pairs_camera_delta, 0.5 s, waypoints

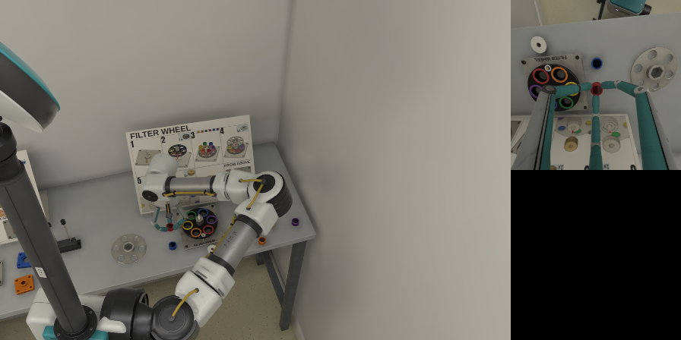R -283 185 1756, -4 64 77, -95 -25 16, 21, tips 0 -15 199, 16 9 199, -15 9 200. Base. Camera 1531, 4 -64 -76

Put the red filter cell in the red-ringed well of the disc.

position x=+117 y=+8 z=-23 rotation rx=-0.3 ry=+0.3 rz=-0.3 grip=-15 thumb thumb_x=+0 thumb_y=+8 thumb_z=-2 index index_x=-11 index_y=-5 index_z=-4 middle middle_x=+10 middle_y=-6 middle_z=-4 | base forward=+0 left=+1 turn_left=+0.0
